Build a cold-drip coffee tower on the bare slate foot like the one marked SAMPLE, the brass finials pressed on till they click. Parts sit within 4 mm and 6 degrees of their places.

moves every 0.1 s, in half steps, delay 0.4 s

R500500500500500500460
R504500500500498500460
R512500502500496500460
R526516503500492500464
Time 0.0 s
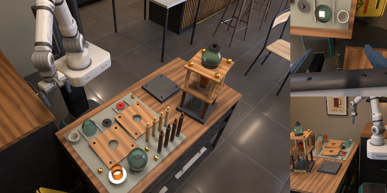C547 R397695427500600501440501420110e392590508

R539542503500488500500
R551566503500482500500
R557582504500476500500
R559588505500472500500
R556588506500472500500
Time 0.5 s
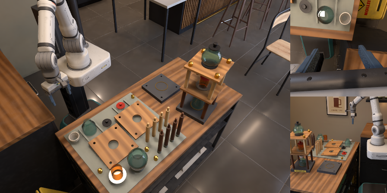C547 R401697428500600500444500417080e393590507

R548578504500478500500
R539564503499484497500
R528546504499488497500
R517528502
R511514501500498500500
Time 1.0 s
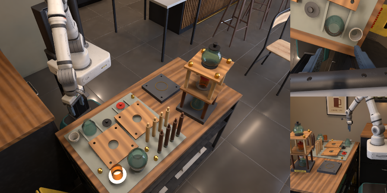C547 R416720429499600501464501407066e399595495

hold
hold
hold
hold
R500506500
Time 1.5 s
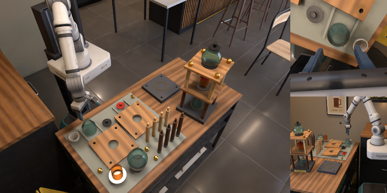C547 R422729430500600501471501404066e404599488

R500518500
R500534500
R500548500500498500500
R499556502
R499558502
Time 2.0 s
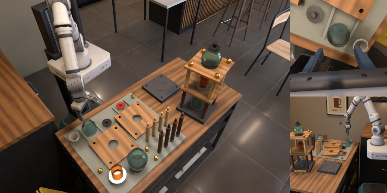C547 R422730430500600501471501404066e404599487

R499552502
R500544500
R500532500
R500520500
hold
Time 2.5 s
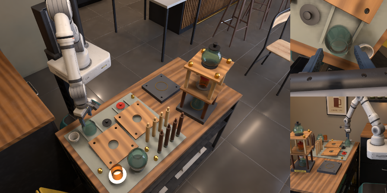C547 R421742430500600501472501404066e407605479

hold
hold
R500500500500500500460
R500500500500500500460
R500500500500500500460
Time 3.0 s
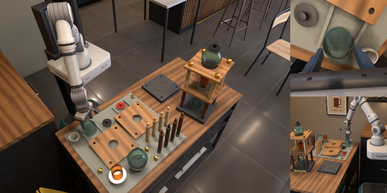C547 R421750430500600501472501404066e408610474

hold
R499500502500500500460
R497500501500500500460
R498500499500500500490
R500500500500500500490
R500494500500500500490
R500484500
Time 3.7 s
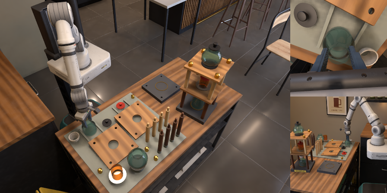C547 R421750430500600501472501404044e408610474

R500472500
R502460501
R517452511
R538450530
R560458549
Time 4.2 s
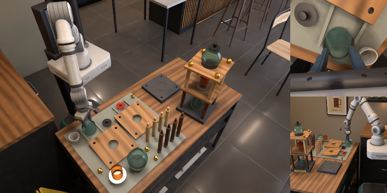C547 R421748430500600501472501404043e408609475

R573468558
R579476564
R582480566
R583484569
R584488567
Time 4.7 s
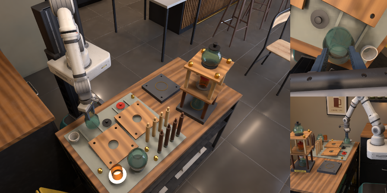C547 R429737436500600501472500404043e410602485

R584492567
R584492567
R583492569
R584494567
R584496567
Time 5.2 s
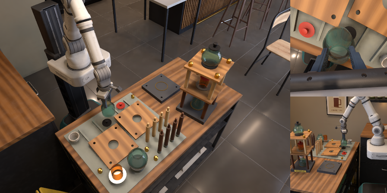C547 R450732454499600500472500404043e418598498

R584498567
R584498567
R584498567
R584498567
R584498567
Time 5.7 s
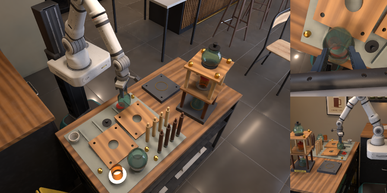C547 R472731473499600500472500404043e428598507

R584498567
R586500568
R586500568
R584502567
R581502565
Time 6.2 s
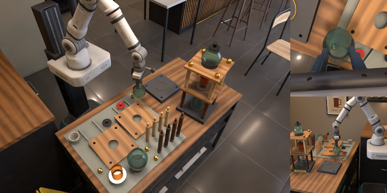C547 R495730491499600500472500404043e439601515

R579502564
R569500556
R556500547
R541500534
R527500522
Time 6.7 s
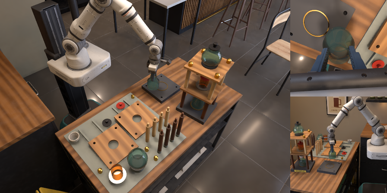C547 R517731510499600500472500404043e451607523

R515498510
hold
hold
hold
R499508502
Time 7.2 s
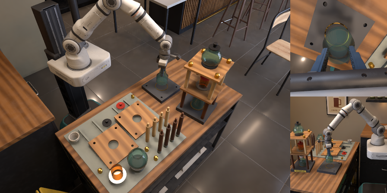C547 R531732521499600500472500404043e459613528

R498518504
R495532504500502500500
R495542504
R498540504
R499532502
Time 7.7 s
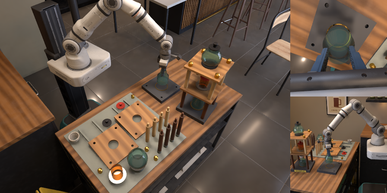C547 R531733522499600500472500404043e460614529

R499520502
R498514499
R500510500
R500508500
R500504500
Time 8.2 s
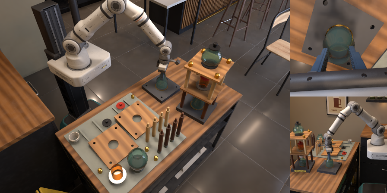C547 R531743523499600500471500404043e464618529

hold
hold
R498502499500500500533
hold
hold
hold
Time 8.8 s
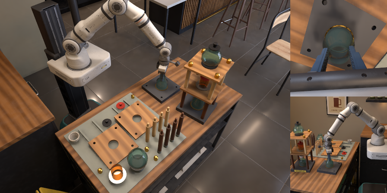C547 R531745523499600500471500404043e465620528

hold
hold
hold
hold
hold
hold
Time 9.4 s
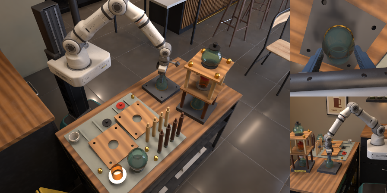C547 R531745522499600500471500404071e465620528

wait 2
R500494500
R500484500
R496464498
R490444492
R470442476499496502500
R442458452501494503500
R424476435501492503500
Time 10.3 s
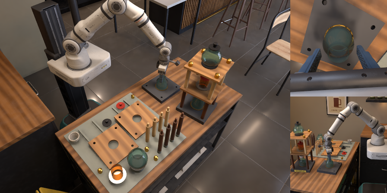C547 R530743522499600500471500404076e465619528

R416486429501492503500
R415494430501492503500
R415498430500492504500
R416500429500490504500
R417502431500490504500
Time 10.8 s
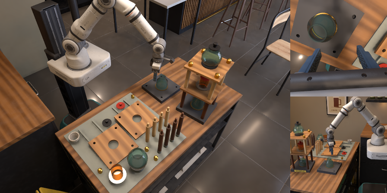C547 R520732513498600501475500403076e454609524

R415504430500490504500
R416506429500488504500
R416508429500488504500
R415508430500488504500
R415508430500488504500
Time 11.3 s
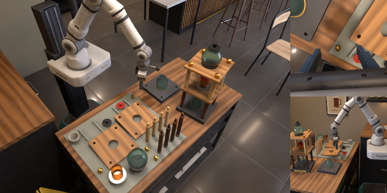C547 R495731492495600501484501401076e442603515

R415508430500488504500
R418508430499490506500
R418510430499490506500
R416512429498488504500
R416512429498488504500
